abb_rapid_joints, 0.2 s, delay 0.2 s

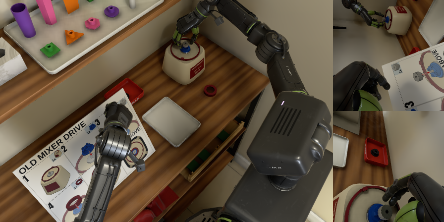R joints 86 52 -72 43 111 -81 -65, 586 -433 165, 1 1 -100, 58 81 1, 34, tips 15 22 124, 23 71 125, 6 71 126, -10 40 66, -21 39 59. L joints 91 48 -69 116 75 -61 -28, 512 93 295, 69 6 -72, -8 100 0, 30, tips 15 -15 124, 15 -78 126, 7 -43 74, -10 -40 66, -21 -39 60. Torso joints 434. Base. Camera 75 409 1144, 32 -45 -84, -80 -60 1
T_ROB_R: MoveAbsJ [85.9,51.8,-72.0,43.0,111.1,-81.3,-64.7], vmax, fine, tool0;
T_ROB_R: g_MoveTo 33.7;
T_ROB_R: Set_thumb [14.9,22.4,124.0];
T_ROB_R: Set_index [23.5,71.1,125.3];
T_ROB_R: Set_middle [6.2,71.2,125.5];
T_ROB_R: Set_ring [-10.0,40.4,66.0];
T_ROB_R: Set_little [-21.4,39.4,59.1];
T_ROB_L: MoveAbsJ [91.3,47.6,-68.5,116.0,75.3,-60.8,-27.7], vmax, fine, tool0;
T_ROB_L: g_MoveTo 30.5;
T_ROB_L: Set_thumb [14.9,-15.2,124.0];
T_ROB_L: Set_index [14.6,-78.1,125.5];
T_ROB_L: Set_middle [6.7,-43.2,73.9];
T_ROB_L: Set_ring [-9.7,-40.5,66.4];
T_ROB_L: Set_little [-21.5,-39.3,59.8];
Set_torso [434.4];
Set_base [0.0,0.0,0.0];

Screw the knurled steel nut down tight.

T_ROB_R: MoveAbsJ [86.0,51.5,-72.0,42.4,111.0,-81.4,-64.9], vmax, fine, tool0;
T_ROB_R: g_MoveTo 31.6;
T_ROB_R: Set_thumb [15.3,22.8,124.0];
T_ROB_R: Set_index [23.5,69.1,125.3];
T_ROB_R: Set_middle [6.3,68.2,125.5];
T_ROB_R: Set_ring [-10.0,40.4,66.2];
T_ROB_R: Set_little [-20.6,39.6,59.3];
T_ROB_L: g_MoveTo 30.4;
T_ROB_L: Set_index [14.6,-78.1,125.6];
T_ROB_L: Set_middle [6.7,-43.2,74.0];
T_ROB_L: Set_ring [-9.7,-40.6,66.4];
T_ROB_L: Set_little [-21.3,-39.1,59.2];
Set_base [0.0,0.1,0.0];
